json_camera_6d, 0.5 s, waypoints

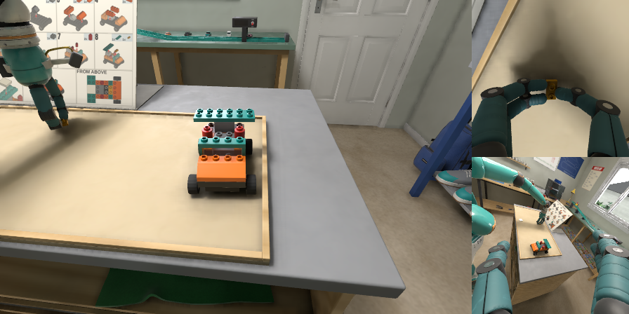R 257 -179 -39, -82 -12 57, 40 -82 41, 126, tips 0 -75 146, 12 74 147, -12 74 147. L -361 -67 463, -1 81 58, 52 50 -69, 11, tips 0 15 129, 12 -13 130, -12 -12 130. Base. Head 5 35. Camera 239, 0 -81 -58
{"right": {"position": [0.257, -0.179, -0.039], "rotation": [-0.416, -0.562, -0.715, 0.402, -0.819, 0.410], "gripper": 0.126, "thumb": [0.000, -0.075, 0.146], "index": [0.012, 0.074, 0.147], "middle": [-0.012, 0.074, 0.147]}, "left": {"position": [-0.361, -0.067, 0.463], "rotation": [0.852, -0.300, 0.429, 0.524, 0.499, -0.690], "gripper": 0.011, "thumb": [0.000, 0.015, 0.129], "index": [0.012, -0.013, 0.130], "middle": [-0.012, -0.012, 0.130]}, "base": [0.000, 0.000, 0.000], "head": [0.090, 0.619]}

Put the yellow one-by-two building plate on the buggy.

{"right": {"position": [0.257, -0.178, -0.040], "rotation": [-0.417, -0.562, -0.715, 0.405, -0.819, 0.407], "gripper": 0.126, "thumb": [0.000, -0.075, 0.146], "index": [0.012, 0.074, 0.147], "middle": [-0.012, 0.074, 0.147]}, "left": {"position": [-0.330, -0.101, 0.420], "rotation": [0.883, -0.344, 0.320, 0.466, 0.723, -0.510], "gripper": 0.009, "thumb": [0.000, 0.013, 0.129], "index": [0.012, -0.011, 0.130], "middle": [-0.012, -0.011, 0.130]}, "base": [-0.001, 0.001, -0.001], "head": [0.094, 0.607]}
